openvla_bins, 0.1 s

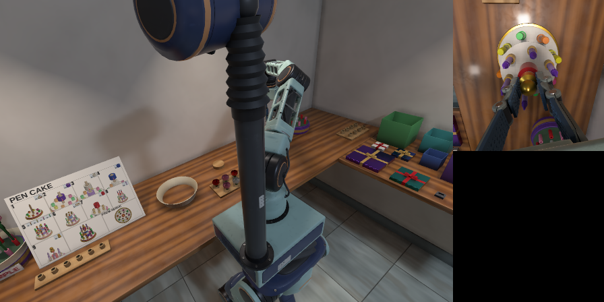R 246 -182 1258, 12 83 54, -75 -28 60, 28. Base. Camera 773, -11 -84 -53

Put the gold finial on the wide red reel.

128 129 129 128 128 128 29 128 128 128
